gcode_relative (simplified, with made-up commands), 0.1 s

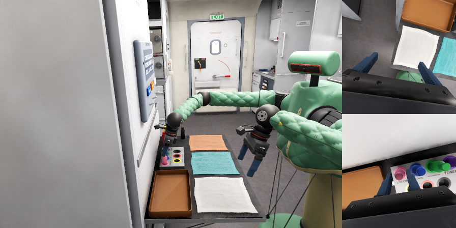R 873 36 105, 34 0 -94, -1 -100 0, 38. L 525 399 235, 34 0 -94, 0 -100 0, 110. Base. Camera 776 1135 694, 4 -95 -31, -100 -2 -5

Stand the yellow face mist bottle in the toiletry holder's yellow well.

T1 G91 G1 X0.2 Y-3.0 Z10.3
